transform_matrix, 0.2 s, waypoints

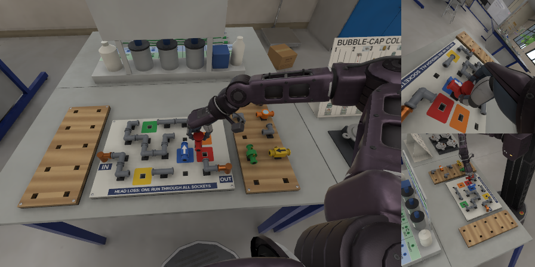R 438 -122 106, 2 4 -100, 31 95 4, 13, tips 13 20 104, 13 54 105, 5 37 58, -8 34 52, -18 34 46. Base. Head -18 53. Camera 121 -26 559, 58 -19 -79, -31 -95 0
matrix: -0.951 0.310 0.019 0.438 0.310 0.950 0.036 -0.122 -0.006 0.040 -0.999 0.106; gripper: 0.013; thumb: 0.013 0.020 0.104; index: 0.013 0.054 0.105; middle: 0.005 0.037 0.058; ring: -0.008 0.034 0.052; little: -0.018 0.034 0.046
base: 0.000 0.000 0.000
head: -0.320 0.917

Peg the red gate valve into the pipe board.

matrix: -0.960 0.280 0.017 0.434 0.280 0.959 0.038 -0.143 -0.005 0.041 -0.999 0.085; gripper: 0.000; thumb: 0.013 0.023 0.104; index: 0.014 0.050 0.104; ring: -0.008 0.034 0.051; little: -0.017 0.034 0.047
